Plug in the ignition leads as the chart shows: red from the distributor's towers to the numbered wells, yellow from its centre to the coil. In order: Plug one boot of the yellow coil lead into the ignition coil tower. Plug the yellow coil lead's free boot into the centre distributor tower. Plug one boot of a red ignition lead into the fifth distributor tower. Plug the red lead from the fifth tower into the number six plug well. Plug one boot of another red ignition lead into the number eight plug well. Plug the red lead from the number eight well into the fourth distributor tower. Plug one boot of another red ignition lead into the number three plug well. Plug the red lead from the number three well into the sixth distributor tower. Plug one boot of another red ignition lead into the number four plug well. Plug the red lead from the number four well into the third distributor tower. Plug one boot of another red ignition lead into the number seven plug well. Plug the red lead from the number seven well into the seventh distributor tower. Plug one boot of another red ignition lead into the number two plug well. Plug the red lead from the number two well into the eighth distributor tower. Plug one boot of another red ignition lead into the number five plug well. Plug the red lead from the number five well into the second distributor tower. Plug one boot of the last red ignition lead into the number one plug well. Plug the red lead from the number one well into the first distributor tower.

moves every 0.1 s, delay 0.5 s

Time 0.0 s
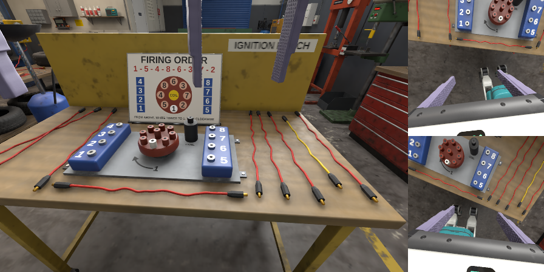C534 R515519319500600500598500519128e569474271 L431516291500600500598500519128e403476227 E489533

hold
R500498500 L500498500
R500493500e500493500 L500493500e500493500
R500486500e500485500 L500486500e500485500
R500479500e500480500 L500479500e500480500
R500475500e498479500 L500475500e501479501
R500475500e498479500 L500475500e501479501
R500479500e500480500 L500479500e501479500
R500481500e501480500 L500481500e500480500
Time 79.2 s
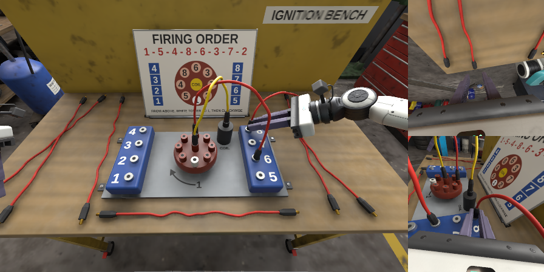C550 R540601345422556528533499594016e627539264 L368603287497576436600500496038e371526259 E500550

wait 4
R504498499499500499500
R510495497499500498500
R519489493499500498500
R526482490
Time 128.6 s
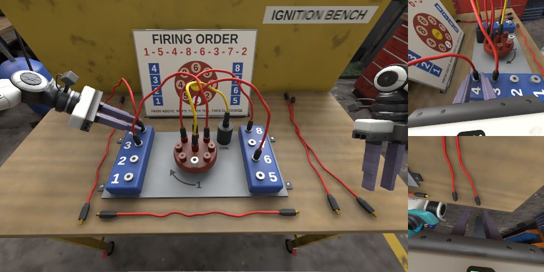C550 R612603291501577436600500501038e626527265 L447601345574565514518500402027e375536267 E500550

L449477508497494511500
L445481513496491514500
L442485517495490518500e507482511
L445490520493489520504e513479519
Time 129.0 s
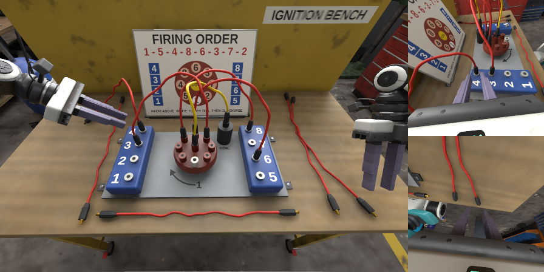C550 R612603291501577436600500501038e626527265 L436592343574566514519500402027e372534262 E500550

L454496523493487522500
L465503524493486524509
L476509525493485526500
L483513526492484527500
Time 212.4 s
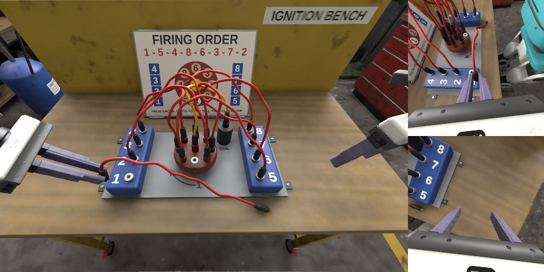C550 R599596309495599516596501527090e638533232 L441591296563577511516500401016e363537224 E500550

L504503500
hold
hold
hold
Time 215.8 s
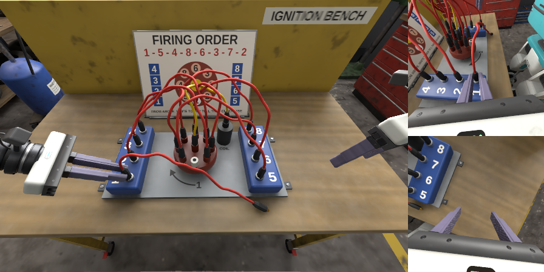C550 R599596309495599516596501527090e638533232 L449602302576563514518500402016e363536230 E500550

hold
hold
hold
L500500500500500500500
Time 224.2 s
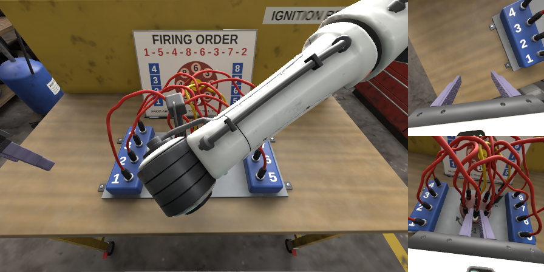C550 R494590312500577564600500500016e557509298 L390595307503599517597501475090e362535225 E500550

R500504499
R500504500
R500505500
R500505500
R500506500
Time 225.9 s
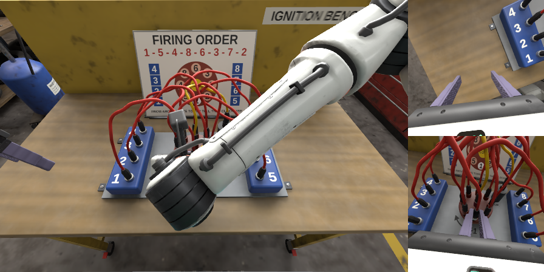C550 R494596312500575566600500501016e554514299 L390595307503599517597501475090e362535225 E500550

hold
hold
hold
hold
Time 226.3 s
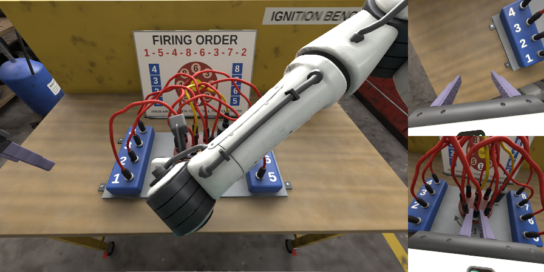C550 R494596312500573568600500500016e553514299 L389595307503599517597502475090e362535226 E500550

R500500500
hold
hold
hold
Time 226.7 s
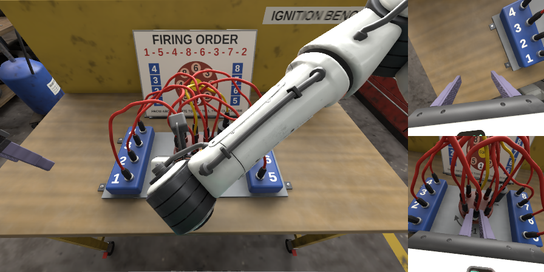C550 R494596312500574567600500500016e554514299 L390595307503599517597501475090e363535225 E500550

R500500501500500500510
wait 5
R500499498
R500495494498500500500
R500488490496500500500
R500476485494500500500
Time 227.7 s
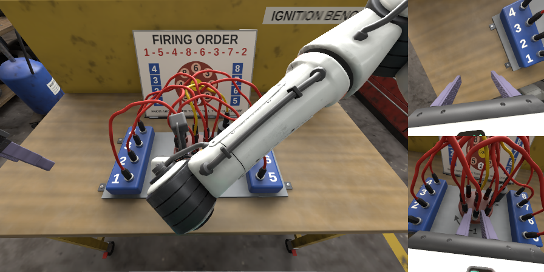C550 R494596312500574567600500500026e554514299 L390595307503599517597501475090e363535225 E500550

R500464481492500500500
R500454480491500500500
R500449483490500500500e517475490
R501448488488500499500
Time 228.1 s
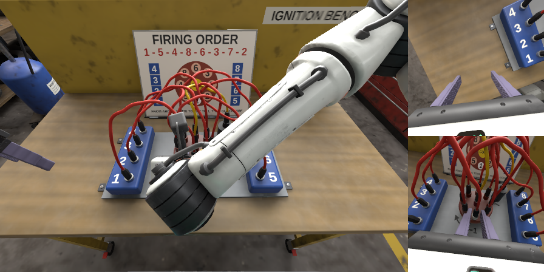C550 R494594310500575566600500500026e555512298 L390595307503599517597501475090e363535225 E500550

R500450491486500499500
R500454492485500500500
R503458493484500500500e511490494
R510463495486499500500e515484489
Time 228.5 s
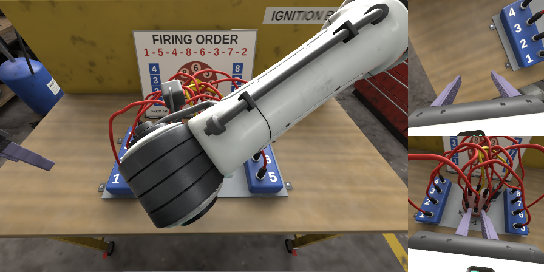C550 R494577302499583556600501501026e562503295 L390595307503599517597501475090e363535225 E500550

R519469497490498500500e523487489
R533479500495498500500e534497491
R546489504501497500500e548497485
R556497507507496500500e559499477
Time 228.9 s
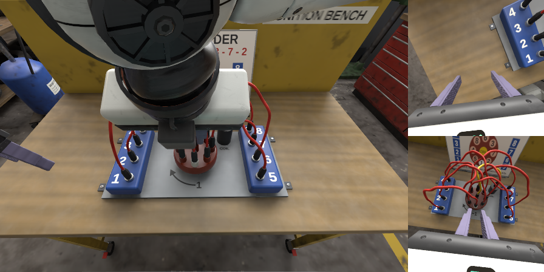C550 R495556298499593538600501501026e568498292 L390595307503599517597501475090e363535225 E500550

R561500507512496499500e563508473
R562501508513496499500e562519471
R562501509510496499505e560525466
R562503508504497498500
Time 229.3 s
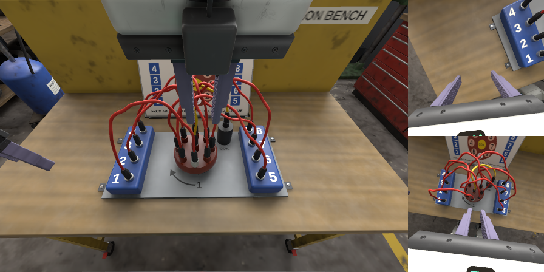C550 R506544297498597526600501504026e584494287 L390595307503599517597501475090e363535225 E500550

R560508507499497498534
R556516508495497498500
R553526508493497498540
R548537506492497498531
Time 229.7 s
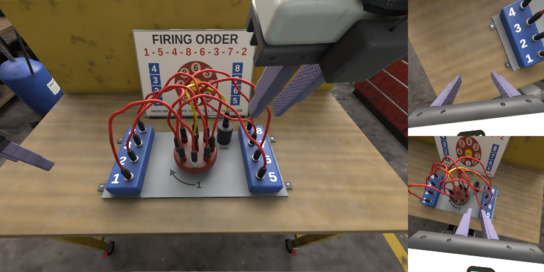C550 R532544300495591541599500511026e611501273 L390595307503599517597501475090e363535225 E500550

R545545505493497498515
R543549505494497498500
R543550505494498498500
R543551506494498498500
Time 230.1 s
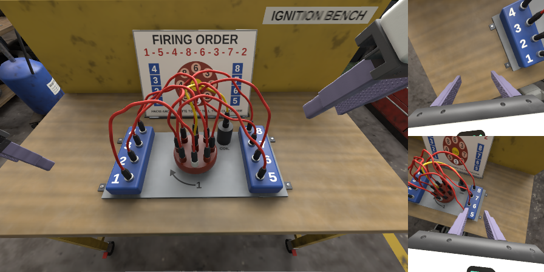C550 R554548303495592540599499516056e626514260 L390595307503599517597501475090e362535225 E500550

R542549506494497498500
R538545505494497499500
R531537504495498499500
R522526503
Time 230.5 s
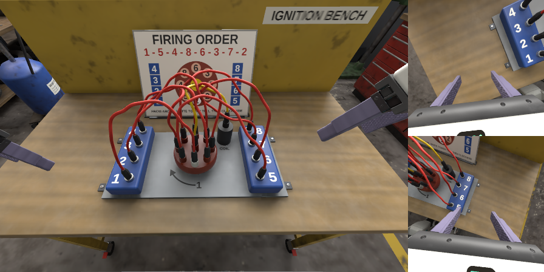C550 R577569305494596528598499521090e637530240 L390595307503599517597501475090e362535225 E500550

R513515502499500499500
R505507501
R501502501
hold
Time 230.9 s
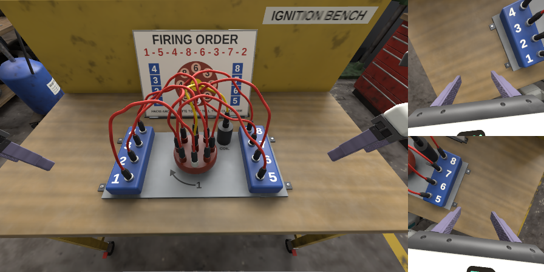C550 R592587307495598520597500525090e638533233 L390595307503599517597501475090e362535225 E500550

hold
hold
hold
hold
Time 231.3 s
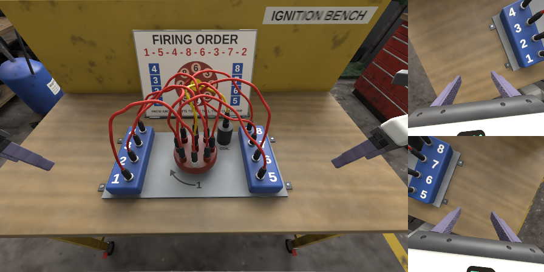C550 R599595308495599516596500526090e638534231 L390595307503599517597501475090e362535225 E500550

hold
hold
hold
hold
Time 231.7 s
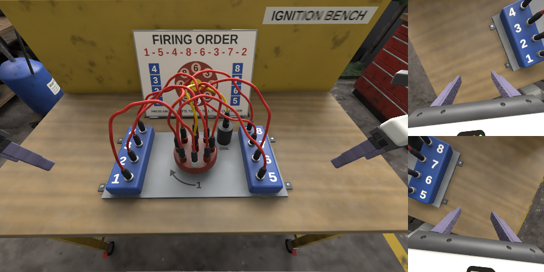C550 R599595308495599517597500526090e638534231 L390595307503599517597501475090e363535225 E500550

hold
hold
hold
hold
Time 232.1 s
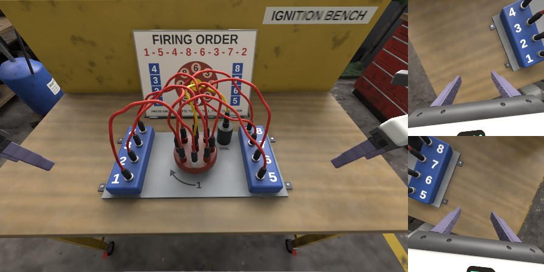C550 R599595308495598517597500526090e638534231 L390595307503599517597501475090e363535225 E500550

done
